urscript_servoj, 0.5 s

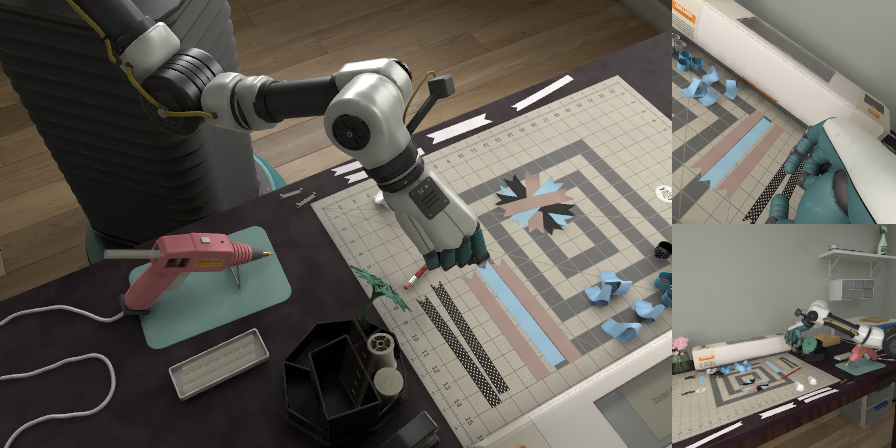R joints 46 12 75 -2 -73 33, 676 -352 870, 18 13 -98, 83 -55 8, 12, tips 17 28 106, 17 65 108, 6 44 74, -10 40 66, -21 39 60. Torso joints 278. Camera 660 -802 1532, -17 55 -82, 96 29 0
servoj([0.7944, 0.2015, 1.3016, -0.0301, -1.2800, 0.5678])
rq_move(224)
set_thumb([0.017, 0.028, 0.106])
set_index([0.017, 0.065, 0.108])
set_middle([0.006, 0.044, 0.074])
set_ring([-0.010, 0.040, 0.066])
set_little([-0.021, 0.039, 0.060])
set_torso([0.278])

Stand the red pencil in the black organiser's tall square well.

servoj([0.8830, -0.0531, 0.9262, -0.4238, -1.1631, 0.5278])
set_index([0.017, 0.066, 0.107])
